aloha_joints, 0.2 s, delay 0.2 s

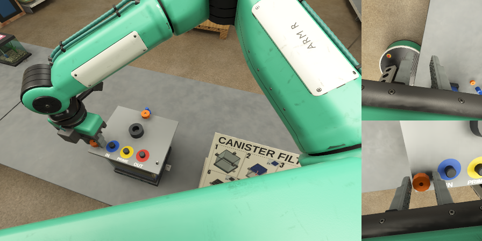R joints 109 -10 -106 97 107 -69 129, 390 187 199, 0 -1 -100, -45 -89 1, 35. L joints 112 92 -93 119 -81 107 -90, 401 503 317, -1 0 -100, 88 -48 -1, 28. Torso joints 656. Base. Camera 125 -10 635, 55 -11 -83, -19 -98 0
[1.948, 1.598, -1.620, 2.072, -1.421, 1.872, -1.572, 0.26, 1.894, -0.181, -1.852, 1.702, 1.862, -1.209, 2.250, 0.32, 0.656, 0.000, 0.000, 0.000]

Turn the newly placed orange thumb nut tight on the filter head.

[1.948, 1.598, -1.620, 2.072, -1.421, 1.872, -1.572, 0.26, 1.818, -0.163, -1.791, 1.701, 1.790, -1.291, 1.373, 0.32, 0.656, 0.000, 0.000, 0.000]
